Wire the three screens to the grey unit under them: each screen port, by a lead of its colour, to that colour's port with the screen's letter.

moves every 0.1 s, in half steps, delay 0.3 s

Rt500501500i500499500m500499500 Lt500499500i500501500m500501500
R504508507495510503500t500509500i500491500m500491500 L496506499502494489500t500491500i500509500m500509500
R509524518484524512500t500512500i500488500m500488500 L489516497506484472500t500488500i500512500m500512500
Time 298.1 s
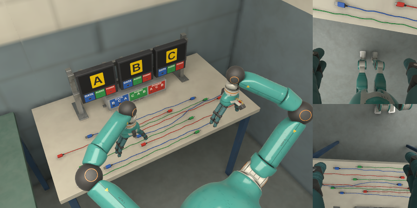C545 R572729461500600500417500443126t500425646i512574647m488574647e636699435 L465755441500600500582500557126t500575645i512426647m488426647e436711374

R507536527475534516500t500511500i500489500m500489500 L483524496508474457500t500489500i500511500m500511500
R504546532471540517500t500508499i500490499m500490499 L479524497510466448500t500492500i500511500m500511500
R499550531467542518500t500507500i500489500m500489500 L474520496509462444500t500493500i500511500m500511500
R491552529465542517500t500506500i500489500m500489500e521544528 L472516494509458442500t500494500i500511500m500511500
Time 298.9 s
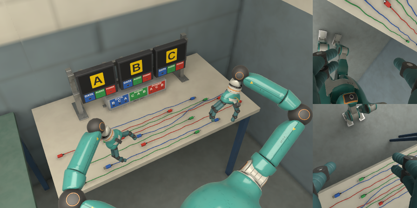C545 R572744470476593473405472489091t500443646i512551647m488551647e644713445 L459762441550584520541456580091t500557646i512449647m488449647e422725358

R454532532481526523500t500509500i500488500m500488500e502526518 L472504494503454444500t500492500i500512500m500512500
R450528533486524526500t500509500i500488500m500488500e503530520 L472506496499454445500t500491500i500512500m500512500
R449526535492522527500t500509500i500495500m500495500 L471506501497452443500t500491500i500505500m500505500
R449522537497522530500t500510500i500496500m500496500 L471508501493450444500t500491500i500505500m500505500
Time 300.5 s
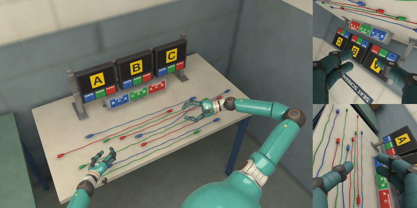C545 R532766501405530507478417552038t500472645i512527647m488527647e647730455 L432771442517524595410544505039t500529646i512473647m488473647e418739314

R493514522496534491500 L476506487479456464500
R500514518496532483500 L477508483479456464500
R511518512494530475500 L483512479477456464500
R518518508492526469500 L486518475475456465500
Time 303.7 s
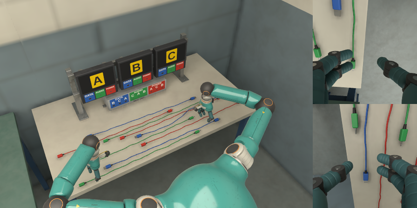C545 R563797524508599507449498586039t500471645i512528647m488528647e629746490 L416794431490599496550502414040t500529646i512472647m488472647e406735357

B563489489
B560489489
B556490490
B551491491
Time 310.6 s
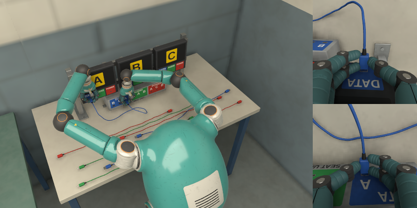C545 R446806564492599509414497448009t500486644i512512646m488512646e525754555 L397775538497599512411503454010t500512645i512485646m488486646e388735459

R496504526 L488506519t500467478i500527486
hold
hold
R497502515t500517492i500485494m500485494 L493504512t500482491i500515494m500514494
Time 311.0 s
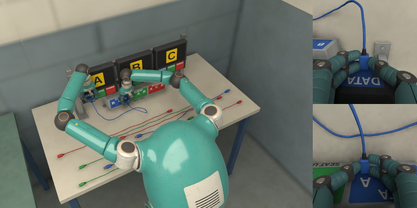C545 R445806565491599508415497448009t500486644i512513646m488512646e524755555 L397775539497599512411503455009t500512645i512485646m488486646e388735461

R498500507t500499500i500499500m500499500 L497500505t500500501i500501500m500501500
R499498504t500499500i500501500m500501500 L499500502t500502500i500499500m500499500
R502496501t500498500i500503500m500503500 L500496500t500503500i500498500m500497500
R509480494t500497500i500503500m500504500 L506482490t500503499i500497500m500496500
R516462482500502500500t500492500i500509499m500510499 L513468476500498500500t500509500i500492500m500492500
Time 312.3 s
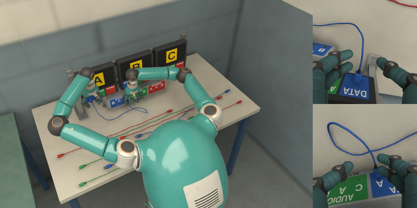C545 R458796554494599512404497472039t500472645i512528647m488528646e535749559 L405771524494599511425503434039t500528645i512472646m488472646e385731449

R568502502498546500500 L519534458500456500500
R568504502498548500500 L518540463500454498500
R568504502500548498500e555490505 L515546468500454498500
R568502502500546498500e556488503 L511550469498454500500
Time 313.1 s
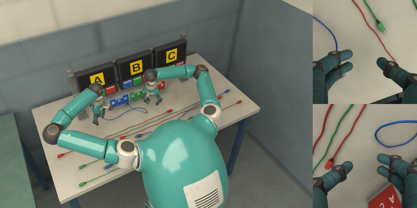C545 R488796552502599512409497542040t500471645i512528647m488528646e559748564 L413784506489599504485502401039t500528645i512472646m488472646e382732439

R556514503500546498500 L507542478500454500500
R548520501500544498500 L507536480500456500500
R537524501500536498500 L508532482500466498500e499502494
R527526502498524500500 L506528484500478498500
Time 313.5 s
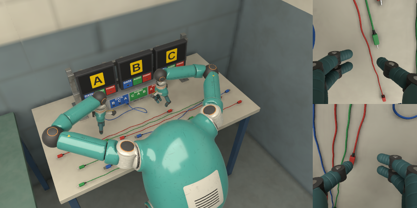C545 R504798553506599510429497571040t500471645i512528647m488528646e573748563 L416795500489599500520502402039t500528645i512472646m488472646e381735437

R515516501500512500500 L504518491500488500500
R504506501
L500500500
hold
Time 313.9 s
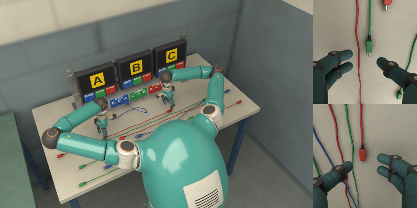C545 R513803553508599507451498587040t500471645i512528647m488528646e581749562 L417803496490599497545502411039t500528645i512472646m488472646e381737436

R500502500t500504500i500496500m500496500 L500502500t500497500i500504500m500504500
R498518499498500500500t500505500i500495500m500495500 L506516501t500496500i500505500
R497536497t500505500i500495500 L515532501500498500500m500504500
R497540497t500505500i500495500m500495500 L513536503500496500500t500496500i500505500m500504500
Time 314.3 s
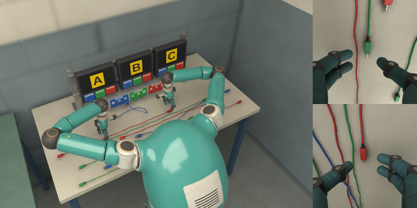C545 R513803553509599507452498588039t500471645i512528647m488528646e582750562 L417804495490599497547502412039t500528645i512472646m488472646e381737436

R498536499t500505500i500495500m500496500 L509532502t500496500i500505500m500504500
R500528498t500505500i500495500m500496500 L504524499m500504500
R501518498t500505500i500495500m500495500 L502518500t500496500i500505500m500504500
R500508500t500505500i500495500 Li500505500m500504500
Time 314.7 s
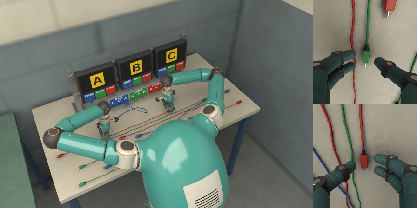C545 R513810552509599506452499588027t500478645i512522647m488522646e581753562 L420810496490599496548502412029t500524645i512478646m488477646e381739439

Rt500505500i500495500m500496500 L500502500t500497500m500504500
Rt500505500i500495500m500495500 Lt500497500i500505500m500504500
Rt500505500i500496500 Lt500497500i500505500m500504500
R501504498t500502500i500495500m500495500 Lt500497500m500504500
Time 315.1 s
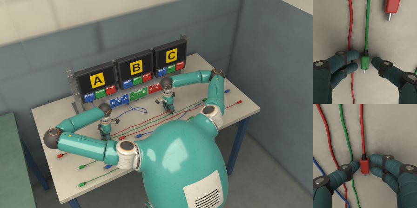C545 R513814552509599506452499588016t500483645i512516646m488517646e581755562 L420813495490599496548502412020t500519645i512483646m488482646e380741440

Rt500503498i500498499m500498499 Lt500497500i500505500m500504500
R501504498t500508496i500494497m500494497 Lt500497500i500505500m500504500
Rt500514494i500490496m500490496 Lt500501500i500501500m500504500
R500500498500496498500t500517492i500487495m500488495 L502498500t500498499i500502499m500501499
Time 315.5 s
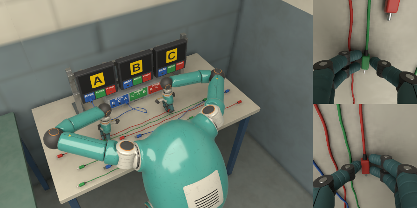C545 R512813553508599507453498588011t500486646i512514647m488514647e582755562 L420813495490599497548502412012t500516645i512487647m488486646e380741440

R497488497500488498500t500519491i500485494m500486494 L507478502498510499500t500490496i500508496m500506497
R495478497500478500500i500484494m500485494 L513452509498522500500t500482492i500513494m500511495
R495476497500466500500 L528434522500534502500t500480491i500515493m500514494
R498478499500456500500t500513494i500488496m500489496e498482499 L545430532500542500500i500515493m500514494
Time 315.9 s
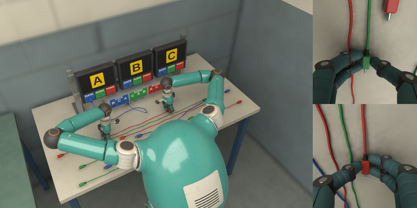C545 R512813552509599507450499587008t500488645i512514646m488514646e581755562 L420812495490599496547501412011t500516645i512489647m488488646e380741440

R496480501500452500500i500489496m500490496 L561442547498546500500i500516493e524476572
R496480501500454498500 L574456558498548500500e532482591
R495480503500454498500t500513494 L579468563500546500500e542488597
R493478506500452500500 L580474565500546500500e547488592
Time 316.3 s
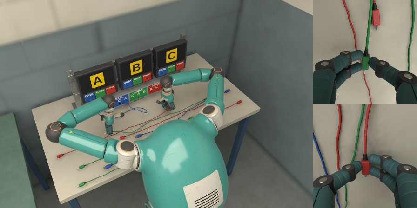C545 R511808552507599509428498570008t500488645i512514646m488513646e581752562 L428798501489599499522501402007t500513644i512489646m488489646e382737446

R492478510500454500500 L579476563500546500500
R494484516500454500500 L581478563500546500500
R493490522500452500500 L580478567500546500500
R494496526500452500500 L577482572500546500500
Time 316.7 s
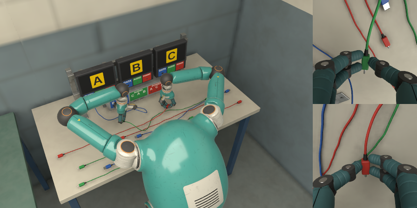C545 R510804553504599511408499540008t500488645i512514646m488514646e581750562 L445791515488599502486500401007t500513644i512490646m488489646e391733466

R494502526500454500500 L564496579500546500500
R495506524500454500500 L548516587500546500500e558510554
R495508522500452500500 L524538589502546500500e543524543
R497508521502452500500 L502550586502546501500
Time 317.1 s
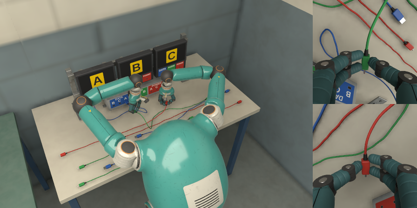C545 R508802558500599512400499505008t500488645i512514646m488514646e582749562 L463787530489599505452500412007t500513644i512490646m488489646e405733484

R496508519501452498500 L484560578500546502500
R497508521500456500500e503498497 L478558569502544500500
R497514530500470500500 L478552555502528500500
R496516534500486500500 L483538539502512500500
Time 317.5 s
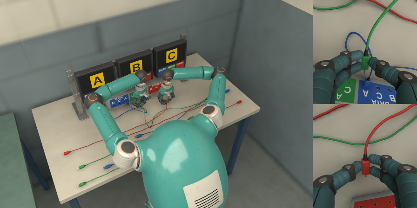C545 R507804562496599512405500470008t500488645i512514646m488514646e584751561 L467796550491599508425499434007t500513644i512490646m488489646e416738494

R497512523500496500500 L491522521
L496506507500502500500
hold
hold
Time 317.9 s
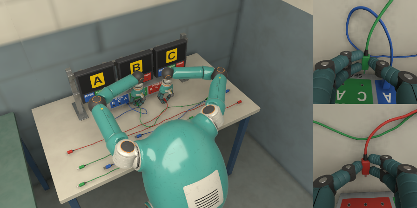C545 R507807569495599510412501452008t500488645i512514646m488514646e585752561 L463805560493599510414499449007t500513644i512490646m488489646e419746497

hold
hold
hold
hold
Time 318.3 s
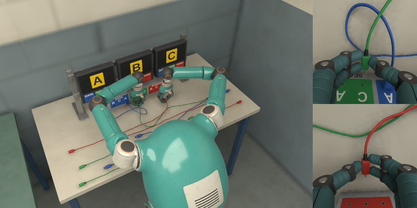C545 R507807569495599511412501452008t500488645i512514646m488514646e585752561 L463806561493599510414499449007t500513644i512490646m488489646e419746497

hold
hold
L495500512
L487502524
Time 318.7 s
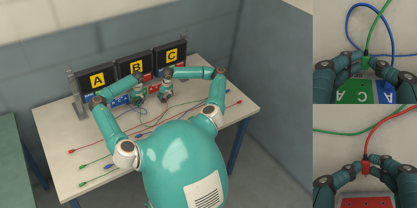C545 R507807569495599511412501452008t500488645i512514646m488514646e585752561 L463806561493599510414499449007t500513644i512490646m488489646e419746497

L486502528500500498500
L486500526
L489500521502500500500
L490500517
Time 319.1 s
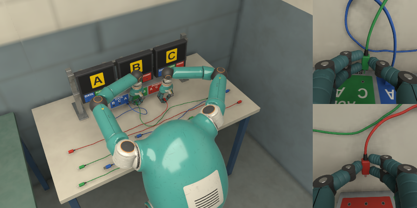C545 R507807569495599511412501452008t500488645i512514646m488514646e585752561 L461806564493599510414499449007t500513644i512490646m488489646e420747498

L491500514
L493500512
L496500507
hold
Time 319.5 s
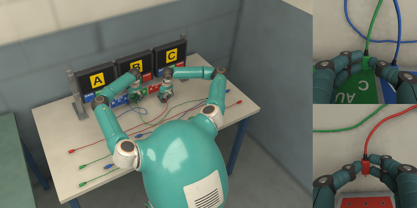C545 R507807569495599511412501452008t500488645i512514646m488514646e585752561 L458806568494599510414500449007t500513644i512490646m488489646e422747499

hold
L492502508t500473485i500523489m500522490
Rt500512495i500488495 L487502515t500469481i500526486m500525487
L484504518t500468480i500527485m500526486
L482504519m500526486
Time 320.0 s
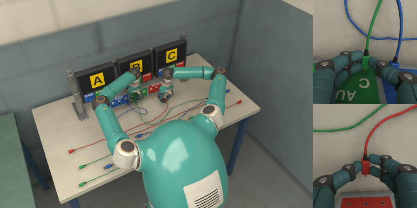C545 R507807569495599511412501452008t500488645i512514646m488514646e585752561 L458806569494599510414500449007t500513644i512490646m488489646e423748500

L480504519
L482506519
L479506517
hold
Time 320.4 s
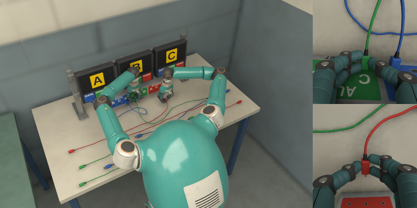C545 R507806569495599511412501452009t500488645i512513646m488513646e585752561 L457806572494599510413500450006t500513644i512490646m488489646e424748500

hold
L488504511t500483492i500515494m500514494
R497500503 L495500505t500499500i500501500m500501500
R500492500 L499500502t500501500i500499500m500499500
R502480493 L500496500t500502500i500497500m500497500
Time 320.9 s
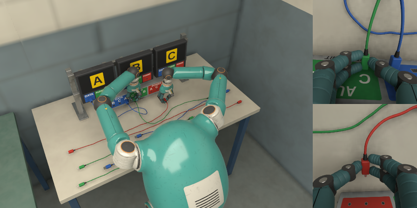C545 R507806569495599511412501452009t500488645i512513646m488513646e585752561 L457806572495599510413500451006t500513644i512490646m488489645e424749500

R500470490 L503480489t500503500i500497500m500496500e493482496
R495468489500498500500 L508462475500496500500t500508500i500489500m500491500e488472493
R480470493 L515460453500486500500t500513500i500485500m500486500e478468485
R461478501498498499500 L522468437500474500500t500511501
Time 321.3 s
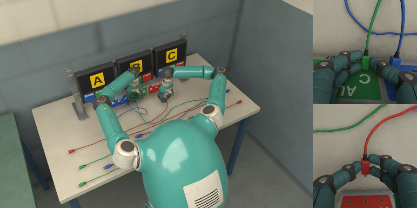C545 R507804568495599511412500452009t500488645i512513646m488513646e585751561 L457806571494599510414500450011t500515645i512487647m488487646e424748500

R454498515498498499500 L518478430500462500500i500493500
R457516525500498500500 L514482429500456498500
R466526531 L509486428500454498500i500499500
R472528529500498500500 L507492426498452500500
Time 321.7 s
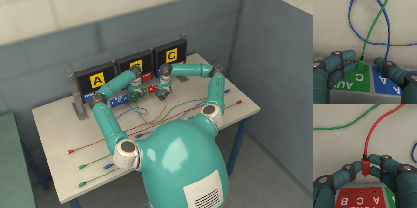C545 R502798567495599510413500451009t500488645i512513646m488513646e580749562 L460798562492599510419500441034t500526645i512475647m488475646e419742497

R477524526 L503496427498452500500
R483522523 L501498426500452498500e474484476
R488518519 L499498426500452498500
R493512514500500502500 L499498426500452498500
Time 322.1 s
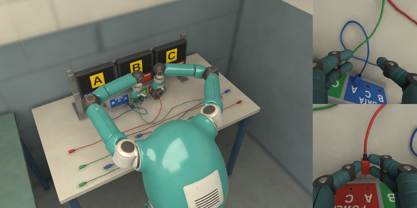C545 R494803573495599510413501450009t500488645i512513646m488513646e572752564 L462795546490599508444501417039t500528646i512472647m488472646e412739492

R496506507 L499500426500452500500
L499500426500452500500
L499498426500452498500
L499500428498452499500
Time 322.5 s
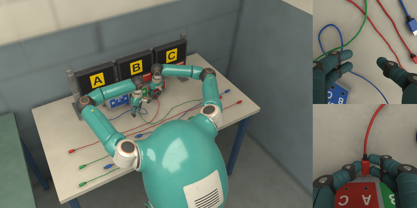C545 R491807577495599510413500450009t500488645i512513646m488513646e569755564 L462794529489599504478502403039t500528646i512472647m488472646e406736486

L499500435498452499500e484482475
L499500443500454500500
L500500451500462500500
L500500459500474500500
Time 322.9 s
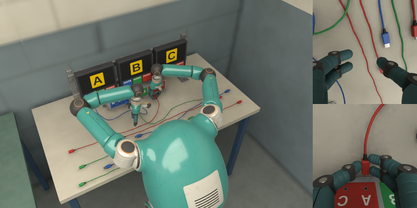C545 R491807578494599510413500450009t500488645i512513646m488513646e569755564 L462794513489599500514502401039t500528646i512472647m488472646e401734481

L499500478500486500500
L501500494
hold
hold
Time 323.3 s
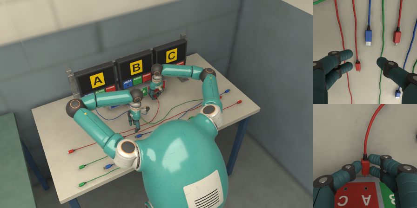C545 R491807578494599510413500450009t500488645i512513646m488513646e569755564 L462794502489599497541502409039t500528646i512472647m488472646e399731476

R496498509
R490496519
R487498524
R486500526
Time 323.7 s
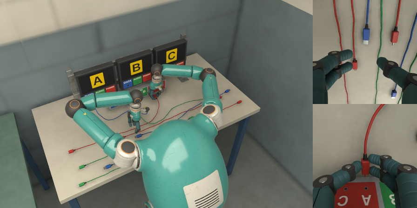C545 R491807578494599510413500450009t500488645i512513646m488513646e569755564 L462794501489599497543502410039t500528646i512472647m488472646e399731476

R489500523
R492500516
R493500514
R493500512
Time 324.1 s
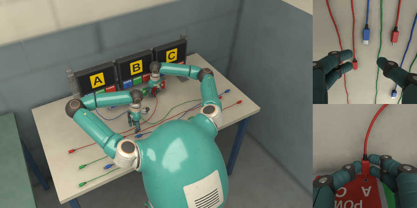C545 R488806583494599510413500450009t500488645i512513646m488513646e566755564 L462794501489599497543502410039t500528646i512472647m488472646e399731476

R496500507
Rt500513494i500487495m500489496
Rt500515493i500485494m500487495
Rt500517492i500484493m500486494 L498500500
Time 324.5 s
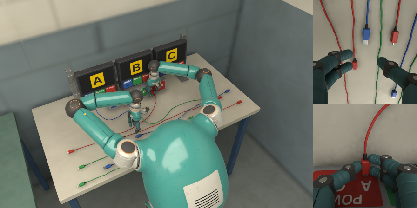C545 R487806586495599510413500450009t500488645i512513646m488513646e563755564 L462794501489599497543502410039t500528646i512472647m488472646e399731476

R499500504t500522488i500480491m500482492
R496500509t500531481i500473486m500475487
R495500514t500532480i500472485m500474487e492492500
R492502516m500473486
R493502520
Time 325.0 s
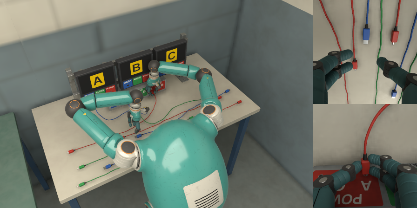C545 R487806586495599510414500450008t500488645i512513646m488513646e563755564 L462794501489599497543502410039t500528646i512472647m488472646e398731476

R493504520t500531480i500471484
R493504520t500532478i500473486
R493504520
hold
